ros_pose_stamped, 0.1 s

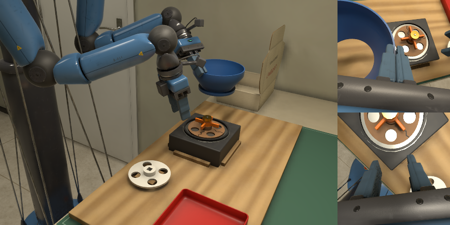R 469 111 158, 14 24 -96, 87 -49 0, 46. L 436 282 225, 71 -22 -66, -29 -96 0, 5. Base. Camera 882 -565 557, -50 74 -46, 82 57 2
right_pose: {position: {x: 0.4687, y: 0.1105, z: 0.1581}, orientation: {x: -0.855, y: -0.500, z: -0.120, w: 0.071}}
right_gripper: {position: 0.0458}
left_pose: {position: {x: 0.4363, y: 0.2820, z: 0.2255}, orientation: {x: 0.903, y: -0.133, z: 0.405, w: 0.061}}
left_gripper: {position: 0.0047}
base: {forward: 0.0000, left: 0.0000, turn_left: 0.000}

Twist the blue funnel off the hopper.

right_pose: {position: {x: 0.4758, y: 0.1216, z: 0.1595}, orientation: {x: -0.864, y: -0.492, z: -0.094, w: 0.054}}
left_pose: {position: {x: 0.4363, y: 0.2826, z: 0.2243}, orientation: {x: 0.903, y: -0.134, z: 0.405, w: 0.059}}
left_gripper: {position: 0.0005}
base: {forward: -0.0001, left: 0.0000, turn_left: 0.000}
